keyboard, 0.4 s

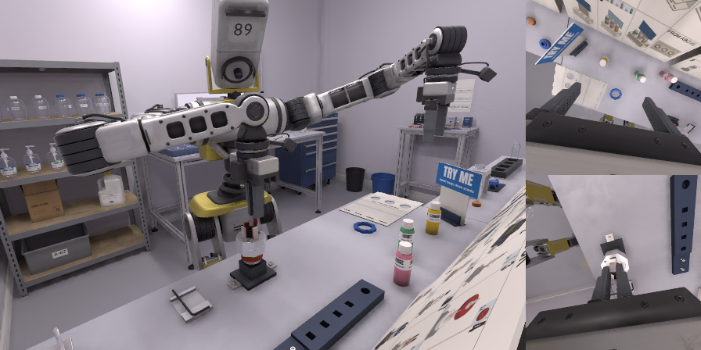R -25 240 552, 0 100 0, 59 0 -81, 11. L 414 114 686, 0 100 0, -66 0 -75, 110. Base. Camera 394, -1 28 96, 100 4 0

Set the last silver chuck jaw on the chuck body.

R> f9 x11
